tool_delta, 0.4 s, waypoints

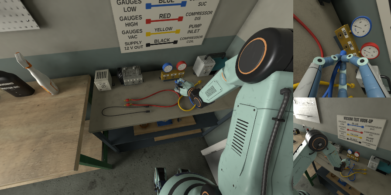R 219 576 526, -25 47 85, 76 -45 47, 5, tips 0 -11 146, 6 2 143, -11 9 147. Base. Camera 667, 0 82 58, 100 0 0

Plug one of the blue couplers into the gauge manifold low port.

R515457537489496507495t500513493i488494492m518486487 B500500500
